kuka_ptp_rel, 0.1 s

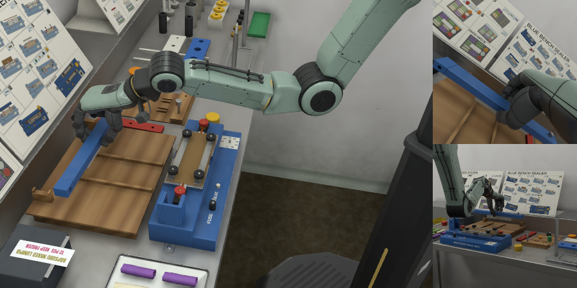R joints -60 18 89 -18 -60 23, 452 559 129, 18 15 -97, 75 62 23, 25, tips 20 33 148, 30 77 149, 8 77 149, -14 51 68. Torso joints 798. Base. Camera -379 912 855, 57 -50 -65, -63 -77 4

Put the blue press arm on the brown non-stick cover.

PTP_REL {A1 -0.55, A2 -2.52, A3 4.55, A4 0.16, A5 -2.71, A6 -0.28}
GRIP(10.5)
